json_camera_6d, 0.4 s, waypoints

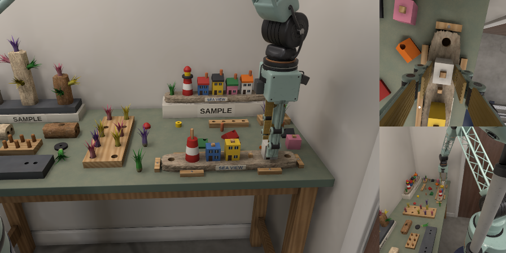R 242 55 921, 1 89 46, 3 46 -89, 46. Base. Camera 544, -1 -89 -46
{"arm": {"position": [0.242, 0.055, 0.921], "rotation": [0.999, -0.028, 0.025, 0.035, 0.460, -0.887], "gripper": 0.046}, "base": [0.000, 0.000, 0.000]}

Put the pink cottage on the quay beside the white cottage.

{"arm": {"position": [0.252, -0.008, 0.899], "rotation": [0.999, -0.036, 0.011, 0.026, 0.460, -0.888], "gripper": 0.046}, "base": [0.000, 0.000, 0.000]}
